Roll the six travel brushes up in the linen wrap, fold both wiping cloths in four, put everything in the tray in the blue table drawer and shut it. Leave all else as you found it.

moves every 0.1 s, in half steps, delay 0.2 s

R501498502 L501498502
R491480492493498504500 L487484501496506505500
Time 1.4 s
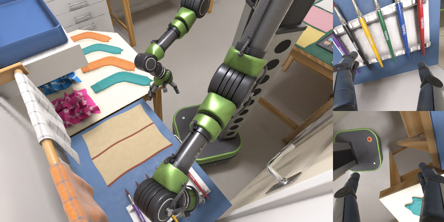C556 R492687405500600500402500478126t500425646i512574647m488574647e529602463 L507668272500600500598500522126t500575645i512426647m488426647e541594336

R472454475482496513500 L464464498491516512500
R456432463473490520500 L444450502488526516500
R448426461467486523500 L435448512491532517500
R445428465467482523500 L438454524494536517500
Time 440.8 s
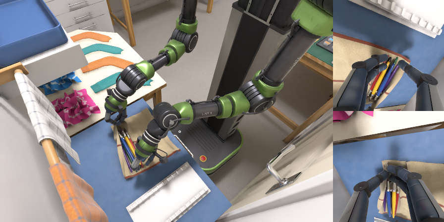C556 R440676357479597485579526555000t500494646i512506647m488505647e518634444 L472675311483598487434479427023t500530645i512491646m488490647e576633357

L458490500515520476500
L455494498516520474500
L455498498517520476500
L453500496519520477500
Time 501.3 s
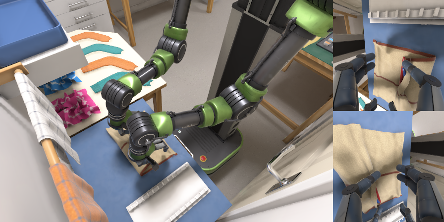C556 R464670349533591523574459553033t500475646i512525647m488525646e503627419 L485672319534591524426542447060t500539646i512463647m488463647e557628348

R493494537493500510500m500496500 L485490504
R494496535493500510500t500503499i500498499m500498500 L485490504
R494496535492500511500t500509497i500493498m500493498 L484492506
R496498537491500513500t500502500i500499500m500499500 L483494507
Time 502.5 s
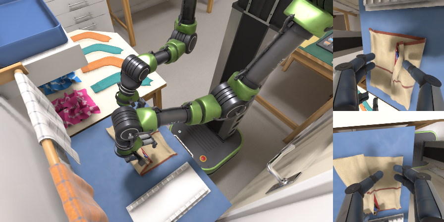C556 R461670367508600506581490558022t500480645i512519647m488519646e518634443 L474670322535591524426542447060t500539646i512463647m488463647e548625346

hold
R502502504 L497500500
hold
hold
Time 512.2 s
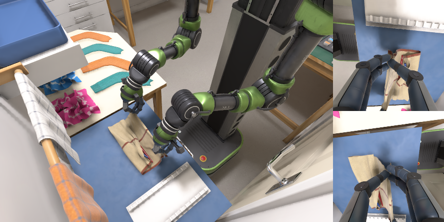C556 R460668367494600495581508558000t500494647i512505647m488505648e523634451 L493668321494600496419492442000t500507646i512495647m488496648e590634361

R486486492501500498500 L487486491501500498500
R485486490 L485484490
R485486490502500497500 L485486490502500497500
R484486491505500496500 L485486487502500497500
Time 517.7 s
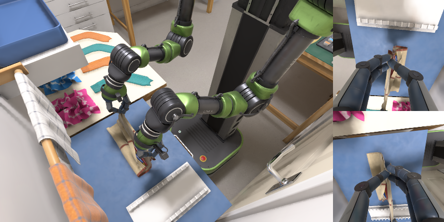C556 R449656359500600499581501558000t500494647i512505647m488505648e511632435 L482656313499600500418499442000t500507646i512495647m488496648e571633354

hold
hold
hold
hold
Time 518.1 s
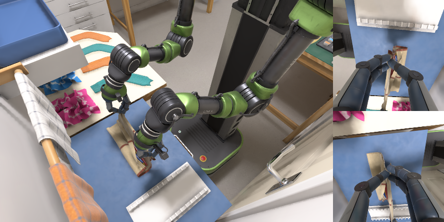C556 R449656359500600499581501558000t500494647i512505647m488505648e511632435 L482656313499600500418499442000t500507646i512495647m488496648e571633354

hold
hold
hold
hold
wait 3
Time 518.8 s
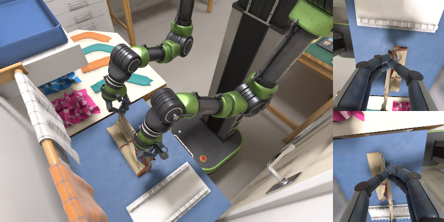C556 R449656359500600499581501558000t500494647i512505647m488505648e511632435 L482656313499600500418499442000t500507646i512495647m488496648e571633354

hold
hold
hold
hold
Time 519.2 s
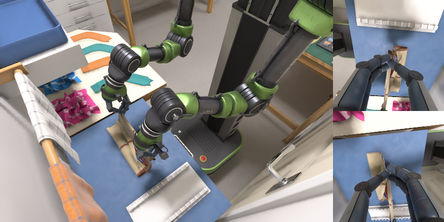C556 R449656359500600499581501558000t500494647i512505647m488505648e511632435 L482656313499600500418499442000t500507646i512495647m488496648e571633354

hold
hold
hold
hold
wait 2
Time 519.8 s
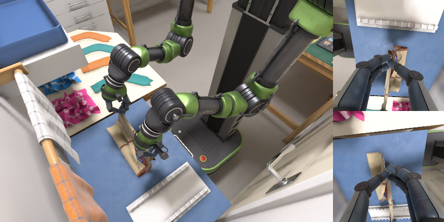C556 R449656359500600499581501558000t500494647i512505647m488505648e511632435 L482656313499600500418499442000t500507646i512495647m488496648e571633354

hold
hold
hold
hold
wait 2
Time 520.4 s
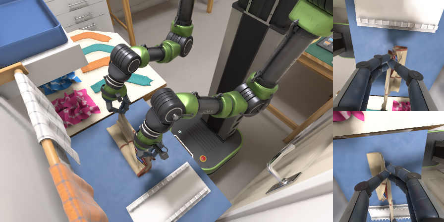C556 R449656359500600499581501558000t500494647i512505647m488505648e511632435 L482656313499600500418499442000t500507646i512495647m488496648e571633354

hold
hold
hold
hold
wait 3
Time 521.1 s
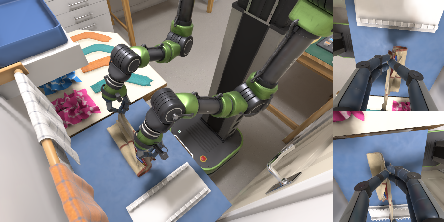C556 R449656359500600499581501558000t500494647i512505647m488505648e511632435 L482656313499600500418499442000t500507646i512495647m488496648e571633354

hold
hold
hold
R498498499501500498500 L498498499500500497500
R495498497 L495498497501500496500
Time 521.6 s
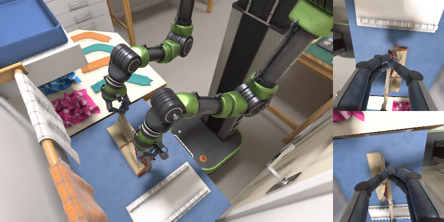C556 R449656359500600499581501558000t500494647i512505647m488505648e511632435 L482656313499600500418499442000t500507646i512495647m488496648e571633354

R490498493504500498500 L490498493502500497500
R486498492505500496500 L488498489503500495500
R483498490505500493500 L485498487505500493500
R482500487505500493500 L483498486505500493500
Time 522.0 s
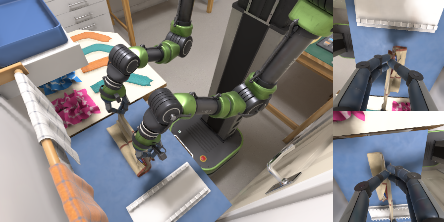C556 R448656359501600500581499558000t500494647i512505647m488505648e510632433 L481656313501600500418501442000t500507646i512495647m488496648e569632353

R482500487505500493500 L483500486505500493500
R481500489505500493500 L483500486505498493500
R481502489505500493500 L482502487503498495500
R479502488503500495500 L482502487503500495500
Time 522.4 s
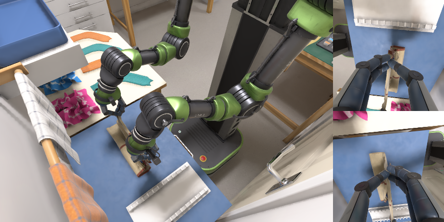C556 R445656356505600504581494558000t500494647i512505647m488505648e506630428 L478656310505600503418506442000t500507646i512495647m488496648e563631350

R482504487503500495500 L482504487503500495500
R482504487503500495500 L482504487505500493500
R484508488503500495500 L482506487505500493500
R481508489503500495500 L482508487503500495500
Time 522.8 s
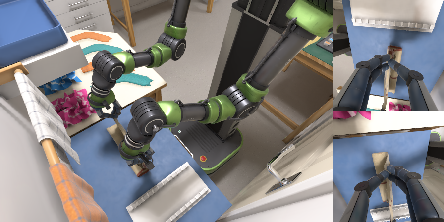C556 R441657353509599507581489558000t500494647i512505647m488505648e501628423 L474657308509599506419511442000t500507646i512495647m488496648e557628347

R483510490503500495500 L482510487503500495500
R483508490503500495500 L485510487503500495500
R484510488503500495500 L485510487503500495500
R484510488503500495500 L486510488503500495500
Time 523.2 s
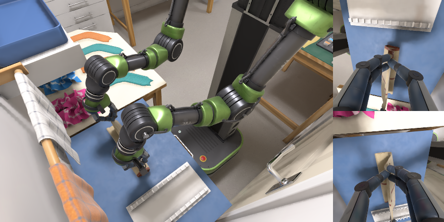C556 R438658351512599509580485558000t500494647i512505647m488505648e498626420 L471658306513599509420515443000t500507646i512495647m488496648e553627345

R485512490503500495500 L485512490503500495500
R486514492503500495500 L485514490
R486514492 L487516491502500497500
R486516492502500497500 L487516491502500497500
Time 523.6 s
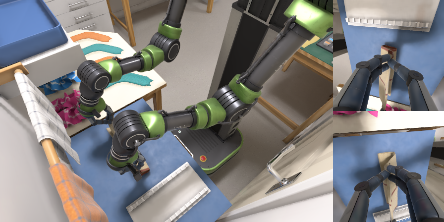C556 R435660349516598511580481557000t500494647i512505647m488505648e495624417 L468660303516598511420520443000t500507646i512495647m488496648e549624343

R487516491502500497500 L489516492502500497500
R489518492502500497500 L489516492502500497500
R490518493 L490518493
R489518495501500498500 L491518491501500498500
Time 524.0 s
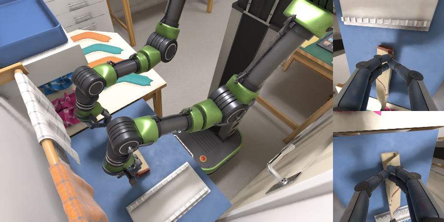C556 R433663347519597513579477557000t500494647i512505647m488505648e492622414 L465664302519597513421523443000t500507646i512495647m488496648e546622341

R491518496 L493518493
R491520496501500498500 L492518494501500498500
R493520495 L493520495
R493520495 L493520495
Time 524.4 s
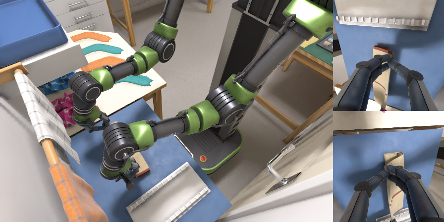C556 R430668346520597514579475557000t500494647i512505647m488505648e489620412 L463668300520597514421525444000t500507646i512495647m488496648e543621339

R493520495 L495520494
R494520498500500500500 L496520495
R496522499 L498522496
R496522499 L497522498
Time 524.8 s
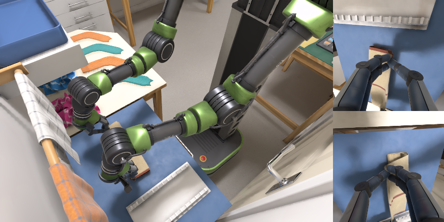C556 R429671345521597515578475557000t500494647i512505647m488505648e489619411 L461671299521597515421526444000t500507646i512495647m488496648e542620338

R497522498 L497522498
R498522499 L497522498
R498520499 L500522497
R498520499 L501520498
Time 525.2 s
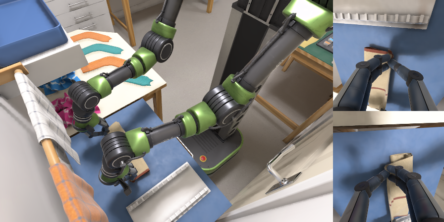C556 R428675344521597515578474557000t500494647i512505647m488505648e488618411 L460675298521597515421525444000t500507646i512495647m488496648e541619338

R498514499 L501514498
R499510502 L500510500
R500504503
hold
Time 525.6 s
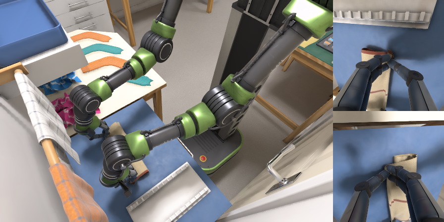C556 R428679344521597515578474557000t500494647i512505647m488505648e487618410 L460679298521597515421525444000t500507646i512495647m488496648e541619338

hold
R502498501
hold
hold
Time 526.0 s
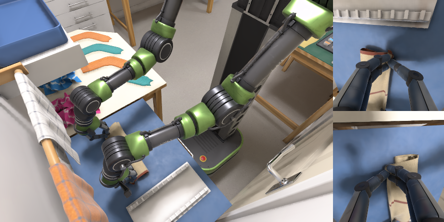C556 R427680344521597514578475557000t500494647i512505647m488505648e487618410 L460680298521597515421525444000t500507646i512495647m488496648e540619338

hold
R500500500 L501500498
R498500499 L500500497
R497500498 L497500498
R494502498 L495500497
R494502498 L495502497
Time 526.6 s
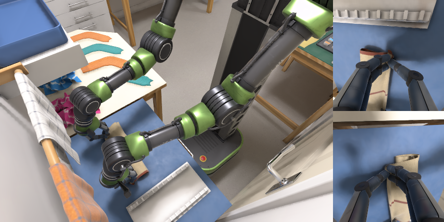C556 R427680343521597515578475557000t500494647i512505647m488505648e487618410 L460680297521597515421525444000t500507646i512495647m488496648e540619337

R494502498 L495502497
R495500497 L496500495
L498500496
R498498499
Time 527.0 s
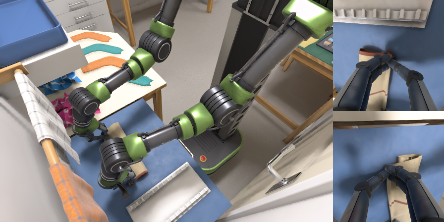C556 R426681342521597515578475557000t500494647i512505647m488505648e486617409 L458681297521597515421525444000t500507646i512495647m488496648e539618337

L500500500
hold
R500500503
hold
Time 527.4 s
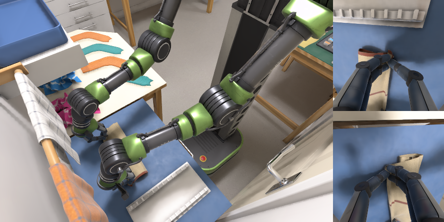C556 R425681342521597515578475557000t500494647i512505647m488505648e485616408 L458681296521597515421525444000t500507646i512495647m488496648e538617336

hold
Rt500519490
Rt500514492i500491495m500490494
Rt500500497i500503498m500502498
Rt500488499i500513499m500512499
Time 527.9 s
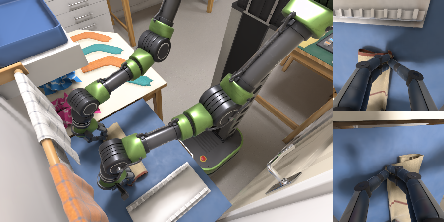C556 R425681342521597514578475557000t500494647i512505647m488505648e485616408 L458681296521597515421525444000t500507646i512495647m488496648e538617336

Rt500485500i500515500m500514500
Rt500486500i500513500m500514500
Rt500494500i500506500m500507500
Ri500502500
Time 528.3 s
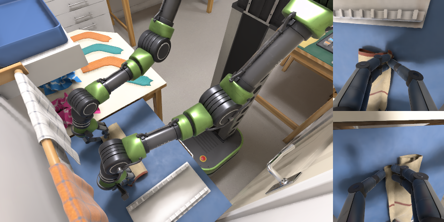C556 R425681342521597515578475557020t500481646i512518646m488518647e485616408 L458681296521597515421525444000t500507646i512495647m488496648e538617336

hold
R502496501
R500496500
R500494500
R500494500
R500494500
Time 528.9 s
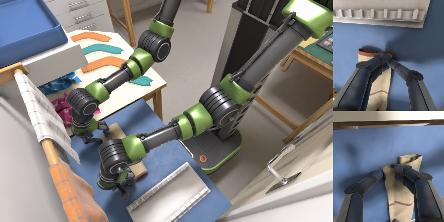C556 R425681342521597515578475557024t500479645i512520646m488520647e485616408 L458681296521597515421525444000t500507646i512495647m488496648e538617336

R498494499
hold
hold
hold
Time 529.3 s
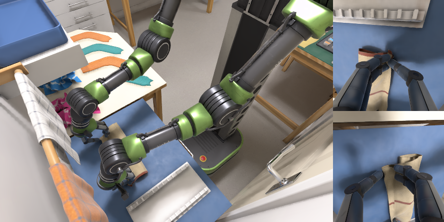C556 R425680342521597515578475557024t500479645i512520646m488520647e485616408 L458681296521597515421525444000t500507646i512495647m488496648e538617336

R503494502
R504488501499500502500
R506480502498500503500
R508476503497500505500
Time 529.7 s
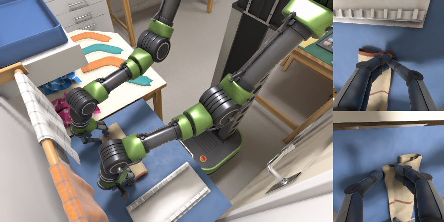C556 R425680342521597515578475557024t500479645i512520646m488520647e485616408 L458681296521597515421525444000t500507646i512495647m488496648e538617336

R506480502
hold
R502496501
hold
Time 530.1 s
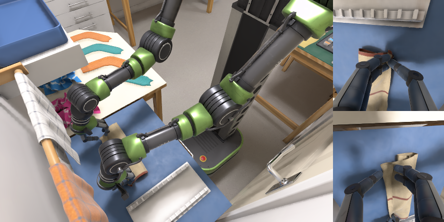C556 R425676342518597513579478557024t500479645i512520646m488520647e487617410 L458681296521597515421525444000t500507646i512495647m488496648e538617336

hold
R507490500498500503500t500491500i500509500m500509500
R516480499495500507500t500483500i500517500m500517500
R525478496496500509500t500476500i500524500m500524500
R529478494496500509500
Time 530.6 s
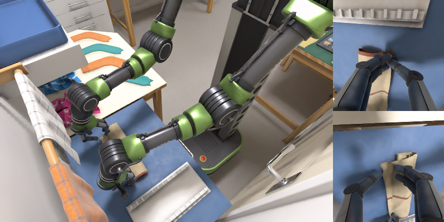C556 R426675341517598512579479557039t500471646i512527646m488527647e488618410 L458681296521597515421525444000t500507646i512495647m488496648e538617336

R530482492494500508500
R530486492493500510500
R530488492493500510500
R533488492493500510500
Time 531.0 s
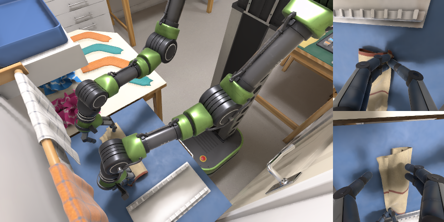C556 R431672340512599509580485558073t500454645i512544646m488545647e492621412 L458681296521597515421525444000t500507646i512495647m488496648e538617336

R533490492494500508500
R533490492494500508500
R533494492494500508500
R531494490493500510500
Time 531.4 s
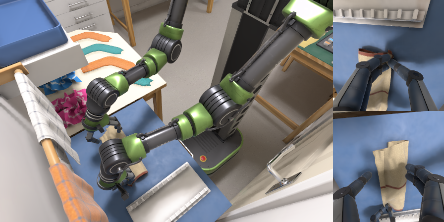C556 R436670338506600505581492558075t500454645i512545646m488545647e497624415 L458681296521597515421525444000t500507646i512495647m488496648e538617336

R533498489493500510500
R533498489493500510500
R534500487494500508500
R533502489494500508500
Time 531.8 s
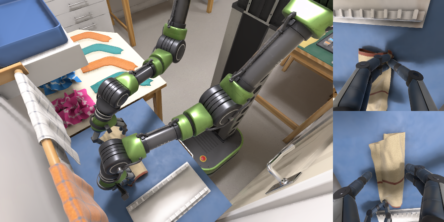C556 R442669336499600500581501558075t500454645i512545646m488545647e503627419 L458681296521597515421525444000t500507646i512495647m488496648e538617336

R531504488493500507500
R533506489494500508500
R531504488494500508500
R530502489494500508500
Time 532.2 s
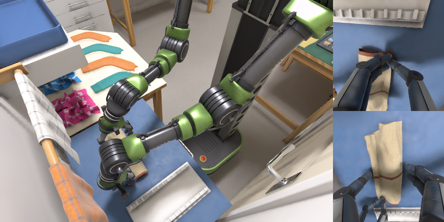C556 R447670334495600497581506558075t500454645i512545646m488545647e506628420 L458681296521597515421525444000t500507646i512495647m488496648e538617336

R523502492495500507500
R516502494
hold
L502498501
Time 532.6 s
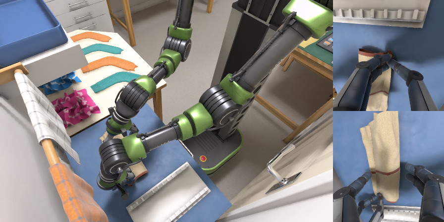C556 R452671332490599494581512558075t500454645i512545646m488545647e509629422 L458681296521597515421525444000t500507646i512495647m488496648e538617336

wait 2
R503502502t500502500i500498500m500499500
R503506502t500507500i500494500m500495500
R503510500t500502500i500498500m500498500
R503514500t500508500i500493500m500493500
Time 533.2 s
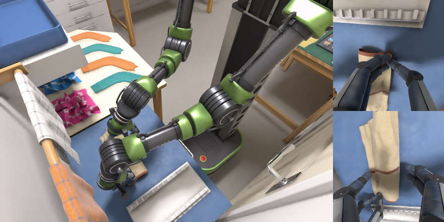C556 R452671331490599493581512558074t500454645i512545646m488545647e509629423 L458681296521597515421525444000t500507646i512495647m488496648e538617336

R503516500t500501500i500499500m500498500
R502518501t500499500m500499500
R502520501499500502500t500497500
R502520501
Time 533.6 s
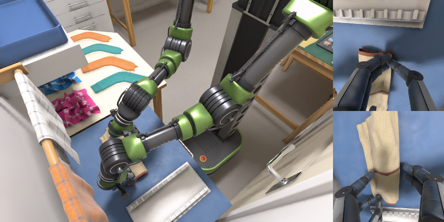C556 R452674331490599493581512558062t500460645i512539646m488540647e509629423 L458681296521597515421525444000t500507646i512495647m488496648e538617336

R502520501
R502520501
R502520501
R502518501
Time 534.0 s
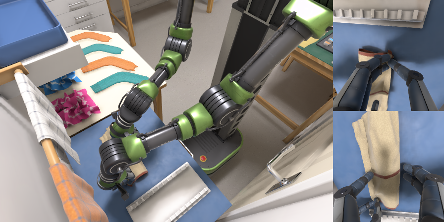C556 R453677331490599493581512558066t500458645i512540646m488541647e510629423 L458681296521597515421525444000t500507646i512495647m488496648e538617336

R502512501
R502508501
R502504501
hold
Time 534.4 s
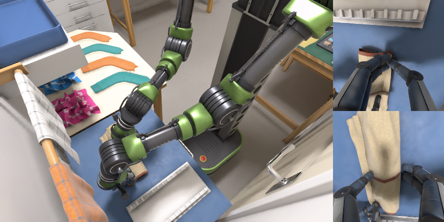C556 R453681331490599493581512558066t500458645i512540646m488541647e510629423 L458681296521597515421525444000t500507646i512495647m488496648e538617336

hold
hold
Rt500508500i500492500m500492500
Rt500501500i500499500m500499500
Rt500504500i500497500m500497500
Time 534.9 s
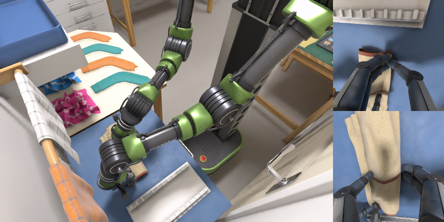C556 R453682331490599493581512558064t500459646i512539646m488540647e510629423 L458681296521597515421525444000t500507646i512495647m488496648e538617336

Rt500505500i500495500m500495500
Rt500505500i500495500m500495500
Rt500505500i500495500m500495500
Rt500505500i500495500m500495500
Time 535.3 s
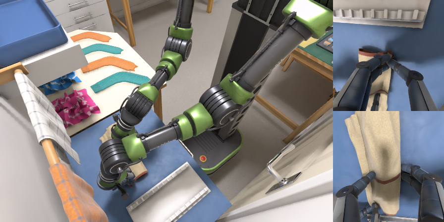C556 R453682331490599493581512558054t500464646i512535646m488535647e510629423 L458681296521597515421525444000t500507646i512495647m488496648e538617336

Ri500498500m500497500
Rt500504499i500497499m500497499
Rt500504499m500497499
hold
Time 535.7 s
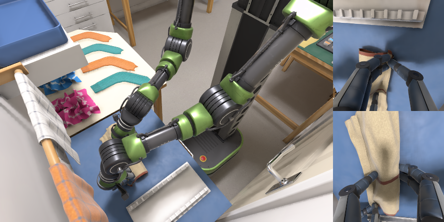C556 R453682331490599493581512558046t500468646i512531646m488531647e510629423 L458681296521597515421525444000t500507646i512495647m488496648e538617336

Ri500498500
hold
hold
hold
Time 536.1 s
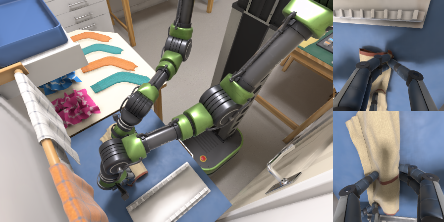C556 R453681331490599493581513558044t500470645i512530646m488531646e510629423 L458681296521597515421525444000t500507646i512495647m488496648e538617336

Ri500498500
hold
hold
hold
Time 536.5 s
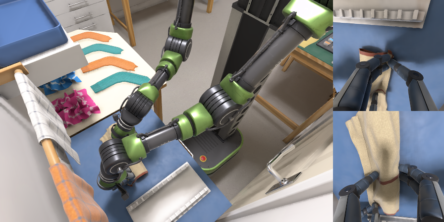C556 R453681331490599493581513558044t500470645i512530646m488530646e510629423 L458681296521597515421525444000t500507646i512495647m488496648e538617336

hold
hold
hold
hold
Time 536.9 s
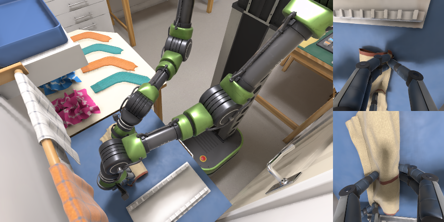C556 R453681331490599493581513558044t500470645i512530646m488530646e510629423 L458681296521597515421525444000t500507646i512495647m488496648e538617336

hold
hold
hold
hold
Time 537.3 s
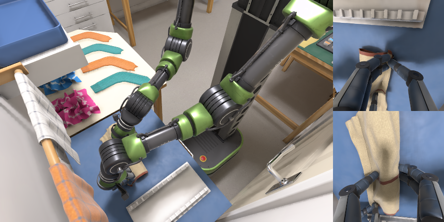C556 R453681331490599493581513558044t500470645i512530646m488530646e510629423 L458681296521597515421525444000t500507646i512495647m488496648e538617336

hold
hold
hold
hold
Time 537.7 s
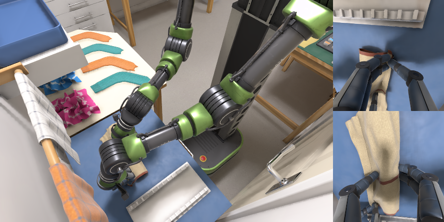C556 R453681331490599493581513558044t500470645i512530646m488530646e510629423 L458681296521597515421525444000t500507646i512495647m488496648e538617336

hold
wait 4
Rm500497500
hold
hold
